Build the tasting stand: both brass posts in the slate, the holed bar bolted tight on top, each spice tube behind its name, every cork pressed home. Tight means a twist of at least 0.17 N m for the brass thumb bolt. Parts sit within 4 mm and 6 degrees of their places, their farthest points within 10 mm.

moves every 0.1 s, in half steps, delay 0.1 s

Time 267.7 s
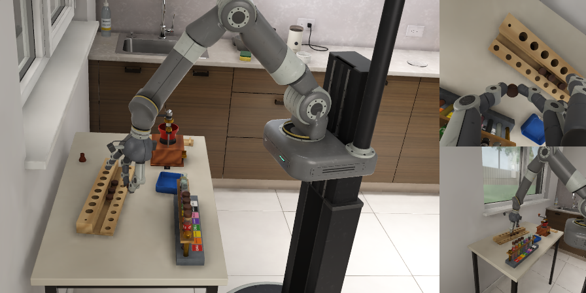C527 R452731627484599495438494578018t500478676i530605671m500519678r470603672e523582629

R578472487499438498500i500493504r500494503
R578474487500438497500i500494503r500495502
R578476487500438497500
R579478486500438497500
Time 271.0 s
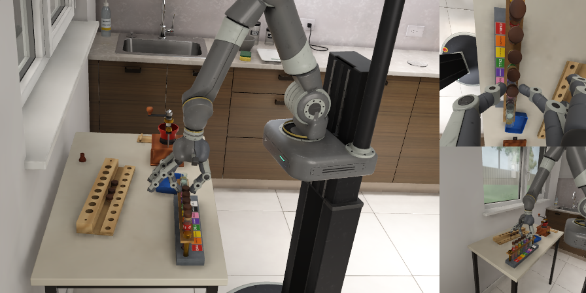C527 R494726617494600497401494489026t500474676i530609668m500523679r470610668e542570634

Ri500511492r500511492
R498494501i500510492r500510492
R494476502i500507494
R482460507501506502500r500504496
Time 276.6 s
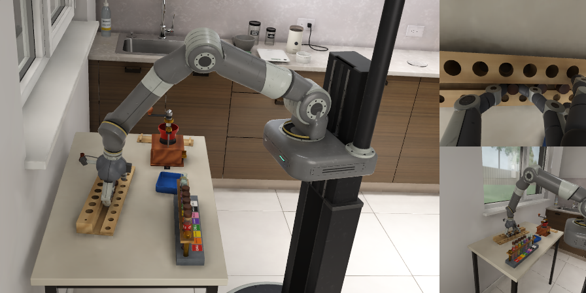C527 R428758642491599510502490599019t500478676i530613666m500521678r470613666e499615619

R500482500i500492505r500492505
R503464497i500492505r500493504
R517444496500492500500i500492505r500493504
R532430494500480500500i500493504r500494504
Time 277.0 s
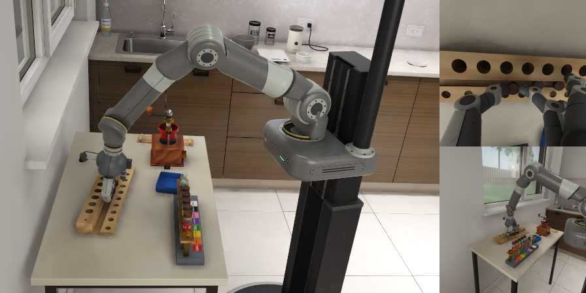C527 R429752641490599510501490599019t500478676i530604672m500521678r470604671e501612619

R548432491500462500500r500495503
R561442488502446499500r500494503
R568452487502438499500
R569458486499438498500
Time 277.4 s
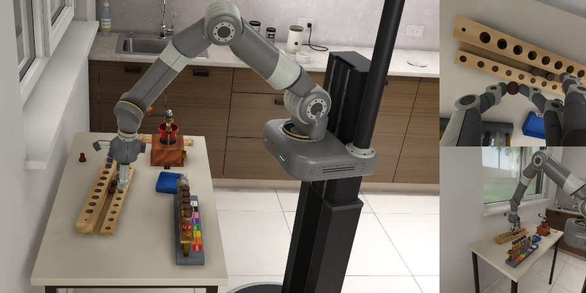C527 R440738639487599507469489594019t500478676i530598675m500521678r470597675e511596623

R572462486499438498500
R574466485502438499500
R575470484500438497500
R575474484499440498500
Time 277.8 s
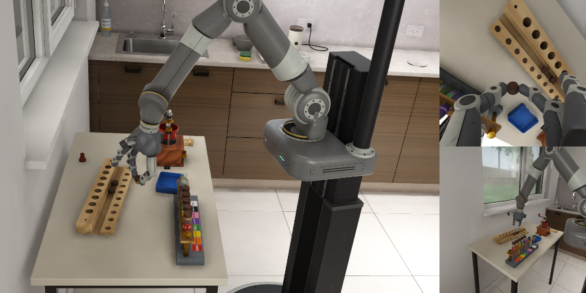C527 R457730635485599501428488569019t500478676i530598675m500521678r470595676e523582633

R575476487499440498500
R577476485500438497500
R578476484500438497500
R578480484499440498500
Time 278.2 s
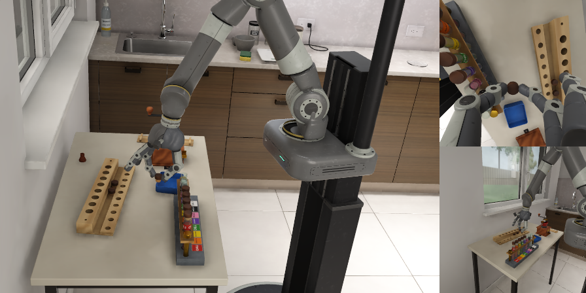C527 R474724632486599494405488528019t500478676i530598675m500521678r470595676e534573642

R577484485499448498500
R574488485500458497500
R554500486500476497500
R534508490499492498500
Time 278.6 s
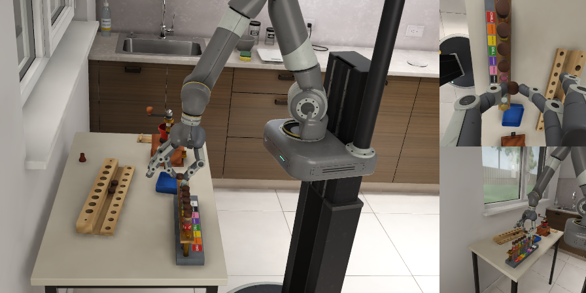C527 R491721628489599490401488490019t500478676i530598675m500521678r470595676e546567647

R515508496
hold
R500500500500500497500
hold
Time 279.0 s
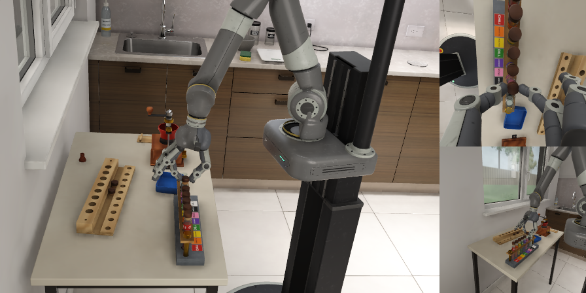C527 R493722627490599489401489490019t500478676i530598675m500521678r470595676e546567647

hold
R501504502
R501508502
R500512500
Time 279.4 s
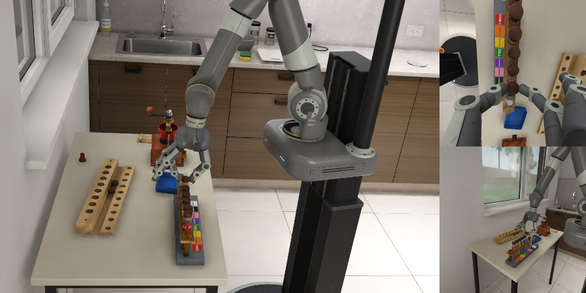C527 R493723628491599489401490490019t500478676i530598675m500521678r470595676e545568647

R500512500
R500512500
R502512499
R500510500
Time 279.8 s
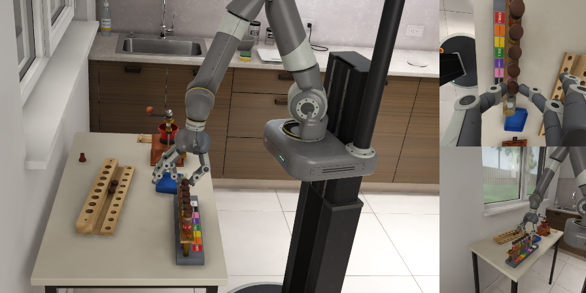C527 R493725628491599489401490490019t500478676i530598675m500521678r470595676e543568647

R500506500
hold
hold
hold
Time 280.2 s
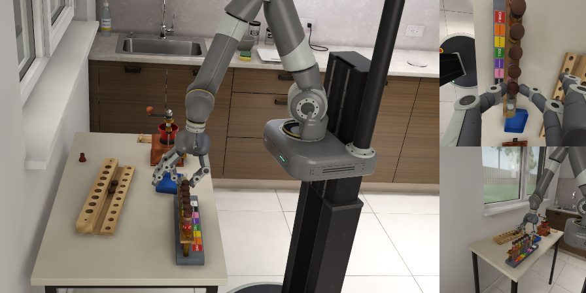C527 R493726628491599489401490490019t500478676i530598675m500521678r470595676e541569647

hold
hold
hold
hold
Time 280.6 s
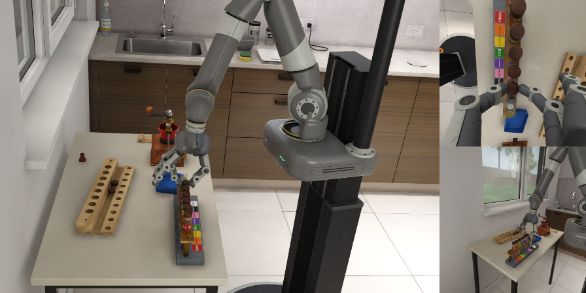C527 R493726628491599489401490490019t500478676i530598675m500521678r470595676e541569647

hold
Rt500505498i500499500m500491497
R500500500t500502499m500496499
Rt500499500i500501500m500501500
Rt500498500i500501500m500502500
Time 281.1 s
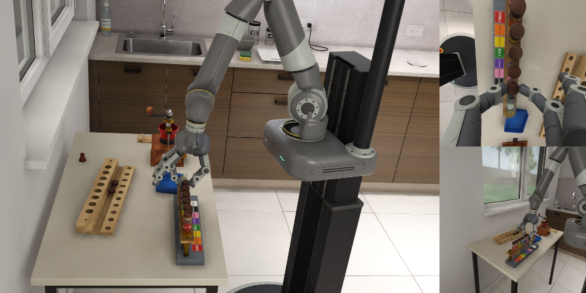C527 R493726628491599489401490490020t500478676i530597676m500521678r470595676e541569647

Rt500497500m500503500
Rt500496500m500504500
Rt500496500i500511494r500512494
Ri500518488r500517491
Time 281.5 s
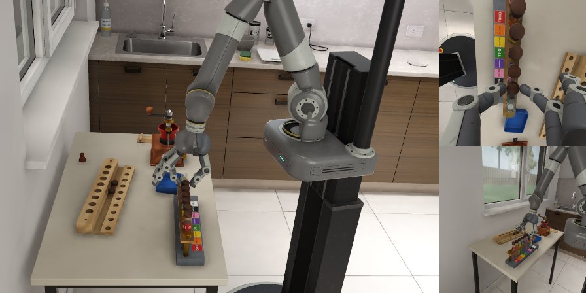C527 R493726628491599489401490490026t500475676i530598675m500525679r470595676e541569647

R498494501i500518488r500517490
R497476503i500515489m500500499r500516489
R488460505498504501500i500510492r500513490
R471454512500516500500r500509493
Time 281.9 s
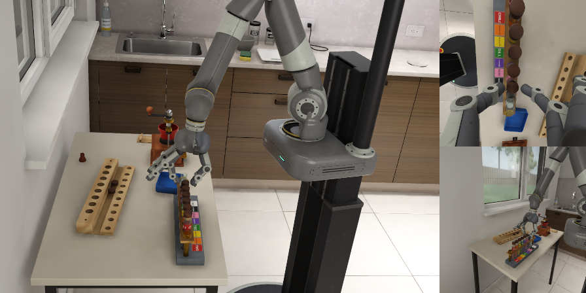C527 R493724628491599489401490490031t500472676i530619662m500526678r470615665e544568648

R450462521500528500500i500503497r500505496
R431490529500544500500
R422518534500558500500i500503497e446524498
R420532533500562500500i500504496e435532491
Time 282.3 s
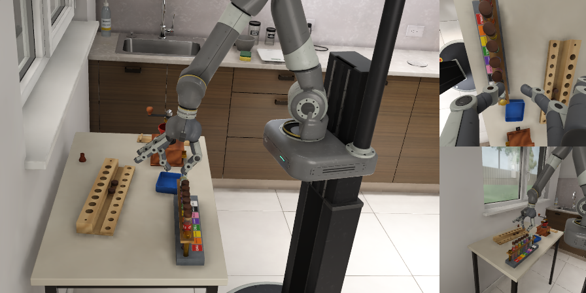C527 R483717632488599491401489512031t500472676i530622660m500526678r470625657e546567647

R423536533500562500500e434534480
R425538532501560502500
R425540532501562502500
R422540531501562502500
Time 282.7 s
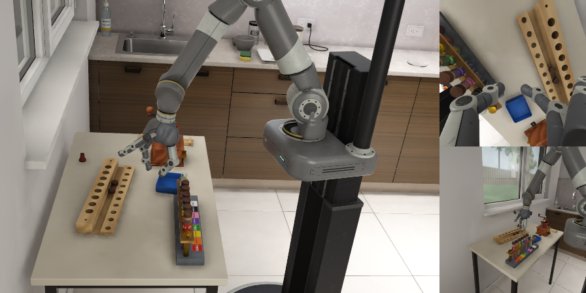C527 R466725640487599497417490556031t500472676i530622660m500526678r470625657e531575644

R424538530500562503500
R425538532500562503500
R425540532501560502500
R425542532501560502500
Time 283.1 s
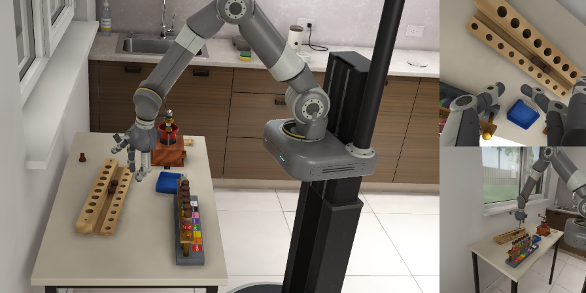C527 R449733647487599503453491588031t500472676i530622660m500526678r470625657e517586637

R428546529501558502500
R434554527501550502500
R446558522501536502500
R468552514501518502500
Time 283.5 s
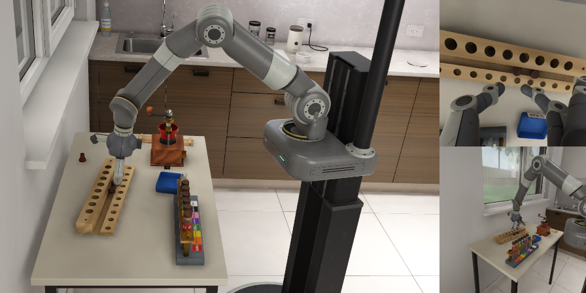C527 R433744654490599509494490599031t500472676i530622660m500526678r470625657e504602630

R487536506501506504500
R498516501
hold
R500500500500498500500
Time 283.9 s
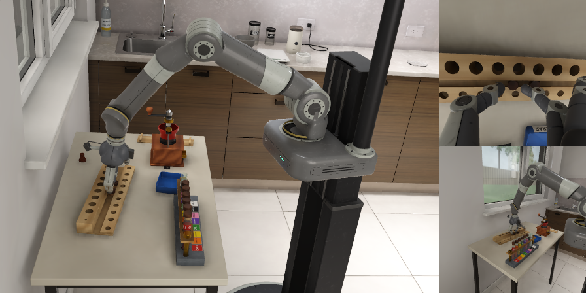C527 R428752656490599510503490599031t500472676i530622660m500526678r470625657e499611629

hold
hold
R500506500
R500512500
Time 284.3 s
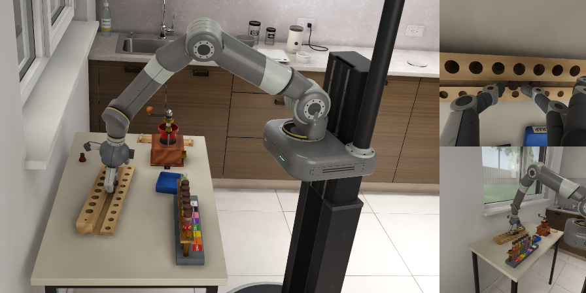C527 R428752656490599510503490599031t500472676i530622660m500526678r470625657e499611629

R500514500
R499512498
R499506493
R500502487
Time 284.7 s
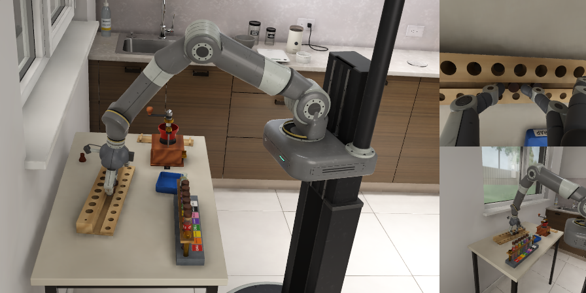C527 R428755656490599510503490599031t500472676i530622660m500526678r470625657e498612629

R501500486
R501498486
R501494492
R500490500
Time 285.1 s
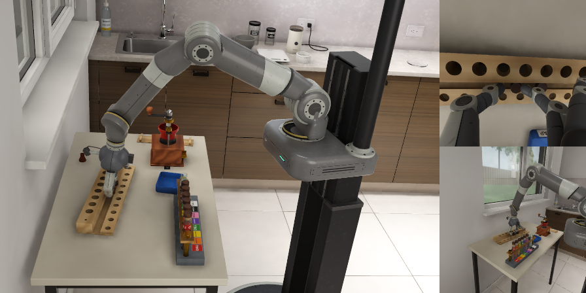C527 R428755653490599510503490599031t500472676i530622660m500526678r470625657e498613628

R501490507
R499490511
R499494508
hold
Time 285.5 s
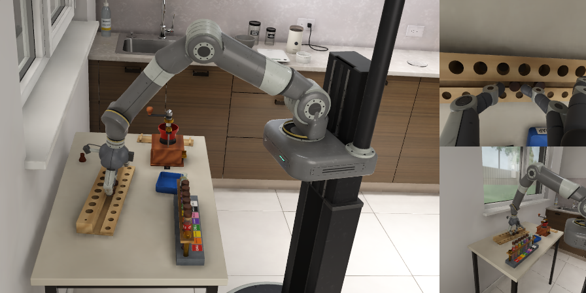C527 R428753654490599510503490599031t500472676i530622660m500526678r470625657e499611628

hold
R503510503
R504520505t500505500i500503497m500496500
R503524503499500498500
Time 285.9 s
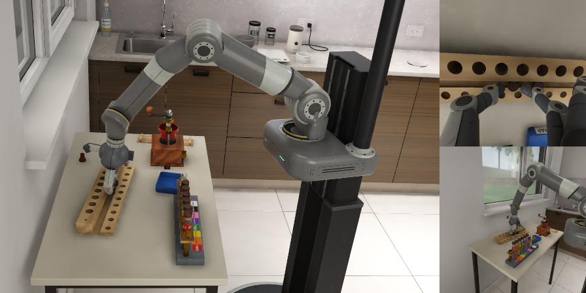C527 R428753655490599510503490599031t500472676i530622660m500526678r470625657e499611629

R501520502t500505500m500496500
Rt500505500m500496500
Rt500502500m500496500
R500500500t500502499i500503497m500497499
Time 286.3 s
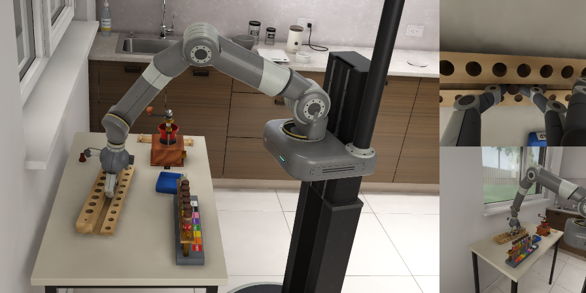C527 R429757655491599510502490600022t500477676i530621660m500522678r470625657e497614629

Rt500505498i500501499m500493497r500497503
Rt500506498i500496503m500492497r500492507
Rt500506498i500493505m500491497r500491508
Ri500493505r500491507
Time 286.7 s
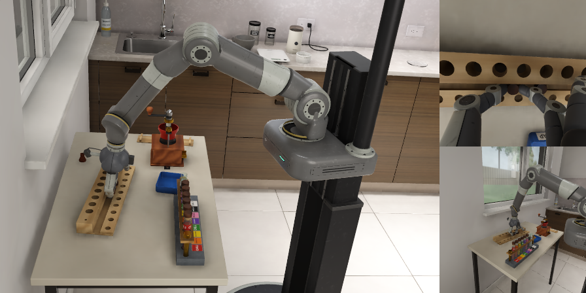C527 R429757655491599510502490600020t500478676i530618663m500521678r470622660e497614629

Ri500496503r500492506
R500498500r500493505
R502484499i500499500r500493505
R504466499500498500500
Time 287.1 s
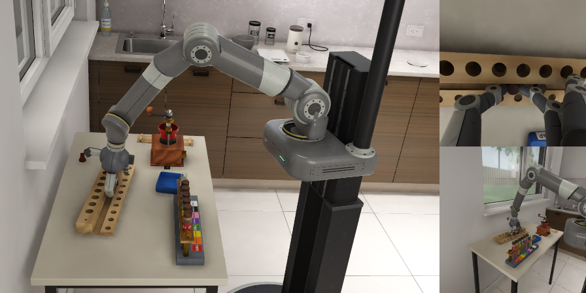C527 R429757655490599510503490599020t500478676i530610669m500521678r470611668e497614629

R516444497500492500500r500498501
R532430491500480500500
R545430486500462500500
R558440482499446498500
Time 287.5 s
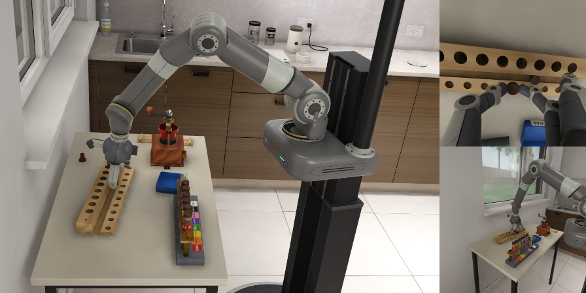C527 R432746654489599509495490599020t500478676i530603674m500521678r470604673e503604630

R567452483499440498500
R570458483502438499500
R570462481502436499500
R571466479499438498500
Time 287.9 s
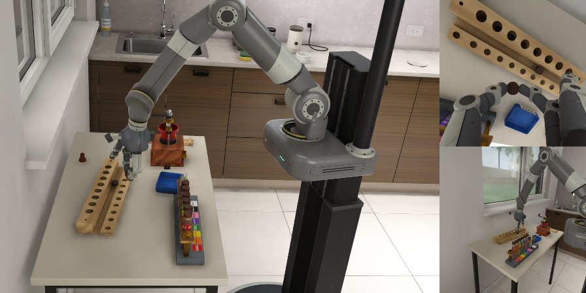C527 R446734650486599504453489588020t500478676i530602674m500521678r470602674e515588637

R573472481499440498500
R575474481500438497500
R576474478500438497500
R576474478499438498500
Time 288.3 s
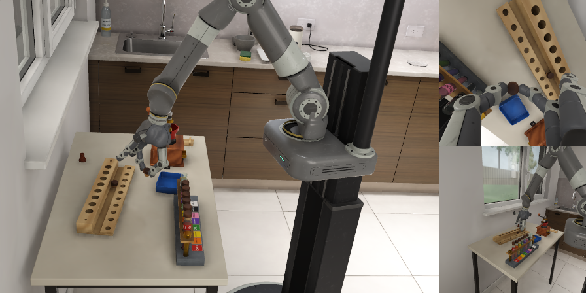C527 R463728645486599498417489555020t500478676i530602674m500521678r470602674e528577645

R574478480499438498500
R574480480500440497500
R576484478500448497500e547478525
R573488478499458498500e542482519
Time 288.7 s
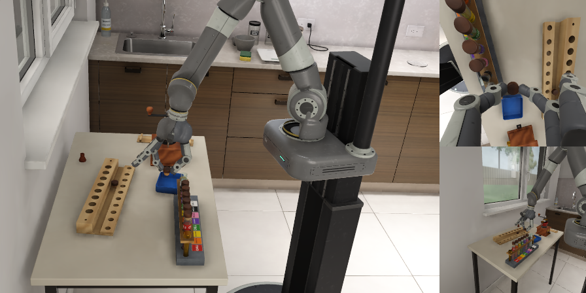C527 R479722640488599492401489511020t500478676i530602674m500521678r470602674e540570651

R555498485499476498500e525490508
R534508490e507498502
R513510494e498502501
R502504499499500498500e496502501
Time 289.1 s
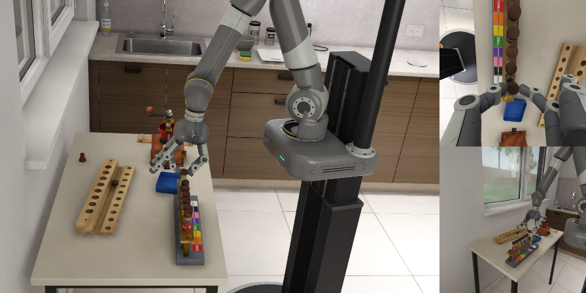C527 R492722637490599490401489490020t500478676i530602674m500521678r470602674e546567654

hold
R500500500499500498500
hold
hold
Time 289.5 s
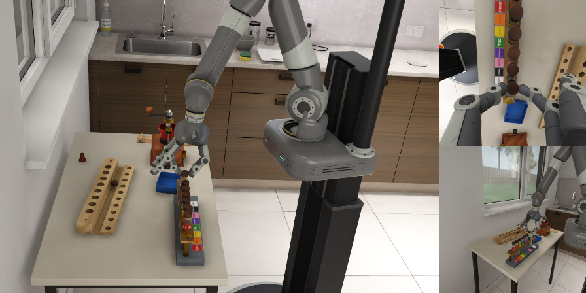C527 R492722636491599489401490490020t500478676i530602674m500521678r470602674e546567654

R500502500
R500504500
R500508500
R500512500
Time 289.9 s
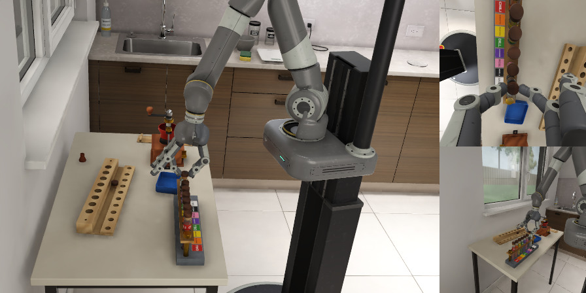C527 R492723636491599489401490490020t500478676i530602674m500521678r470602674e545568654

R501512502
R501512502
R500510500
R500506500
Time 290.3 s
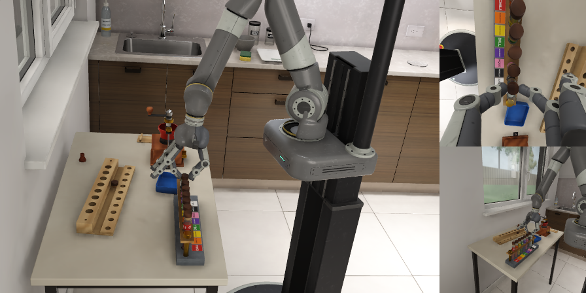C527 R492726636492599489401490490020t500478676i530602674m500521678r470602674e542569655

R500502500
hold
hold
Rt500503499i500503498m500496499r500503498
R500498500t500499500i500501500m500499500r500501500
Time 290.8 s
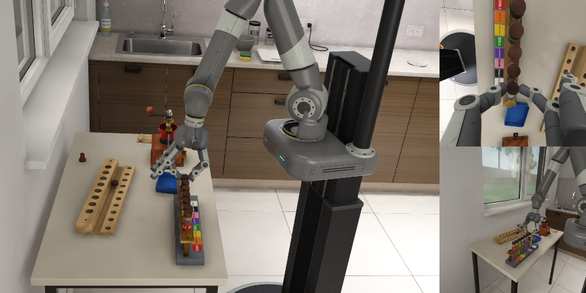C527 R492726636491599489401490490020t500478676i530602674m500521678r470602674e542569655

Rt500498500m500501500
Rt500497500m500503500
Rt500497500m500504500r500501500
Rt500496500
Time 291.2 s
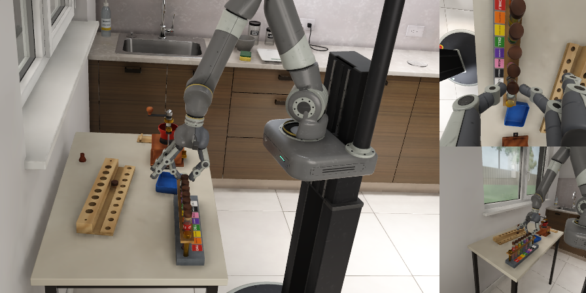C527 R492726636491599489401490490025t500475676i530603674m500524678r470602674e542569655

R500496500i500511493m500501500r500511493
R494480502i500516489r500509494
R485462507501496502500r500514489
R458458522503484500500i500506496r500508494
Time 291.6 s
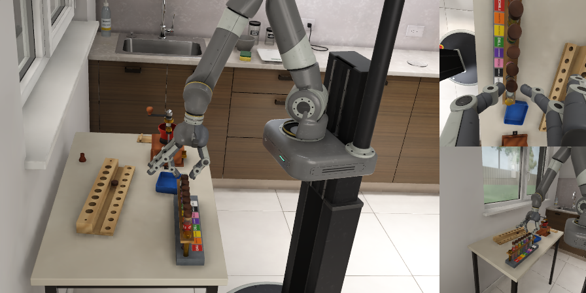C527 R491722637491599489401490489030t500472676i530615665m500526678r470612667e546568654

R431466537504470499500i500505496m500501500r500510492
R412488548506454500500i500506495r500508493
R406508550507444502500i500507494r500506495
R408518549507440505500
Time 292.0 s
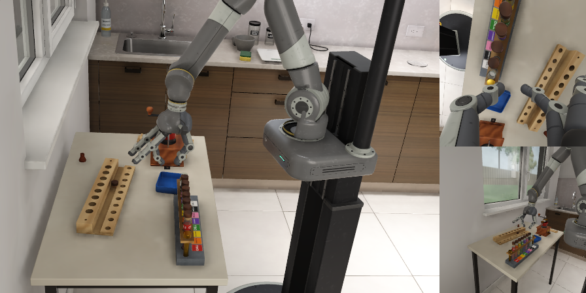C527 R476718645494599491408490463031t500472676i530621660m500526678r470622659e542570658

R409524547508440506500
R409530547506440508500
R411536546506440508500
R414540546505440509500
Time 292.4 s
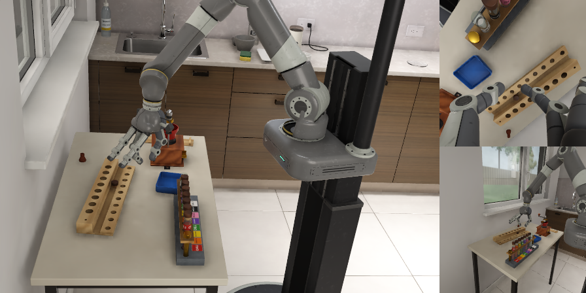C527 R456724656494600492435490425031t500472676i530624657m500526678r470625657e528580669

R417546544505440509500
R421554543503440510500
R426562539502442512500
R439572533502454509500
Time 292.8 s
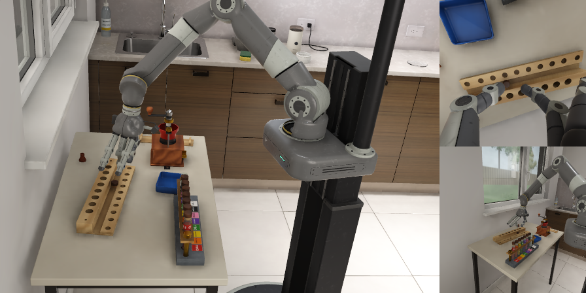C527 R437735666492599491477490403031t500472676i530624657m500526678r470624657e516596680

R455578524501468507500
R473566512500484506500
R490546503501496504500
R497522500
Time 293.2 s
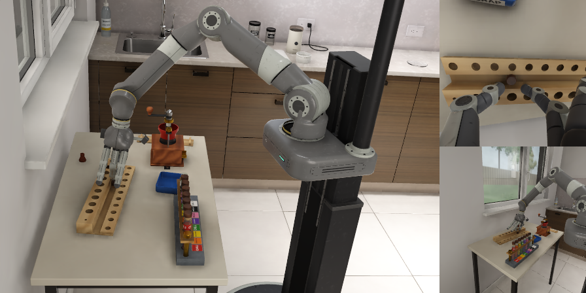C527 R429750671491599490497489401031t500472676i530624657m500526678r470624657e507613687

hold
R502500499
hold
hold
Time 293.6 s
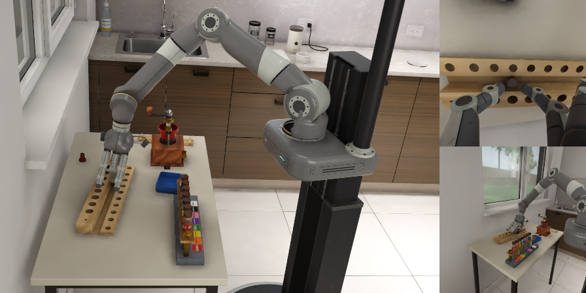C527 R429752671490599490497490401031t500472676i530624657m500526678r470624657e506614687

hold
R502512499
R502524499t500505500m500496500
R502526499m500495500
R500522500t500505500m500495500
